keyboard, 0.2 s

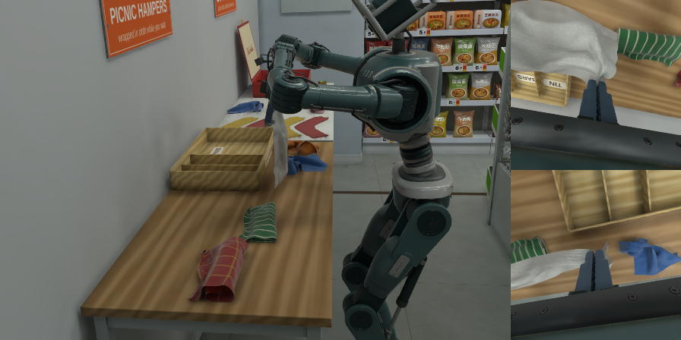R 45 420 1834, -26 97 2, 12 1 99, 2. L 23 422 1662, -25 97 3, -12 0 -99, 2. Base. Camera 706, -1 34 94, 100 4 0

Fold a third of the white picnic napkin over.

R> d1 r1 e1 x2 L> a1 z3
